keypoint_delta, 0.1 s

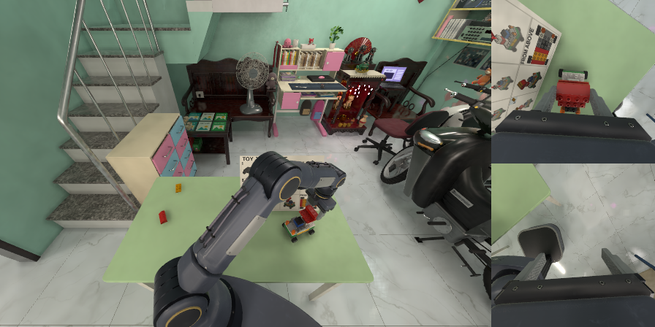R 503 492 -33, 0 100 1, 87 1 -50, 110. L 298 641 392, 0 100 0, 38 0 -93, 63. Base. Camera 1506, 0 68 74, 100 0 0

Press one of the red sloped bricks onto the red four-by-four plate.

R500500500500500500500500500 L500504500496500511504500491 B500500500
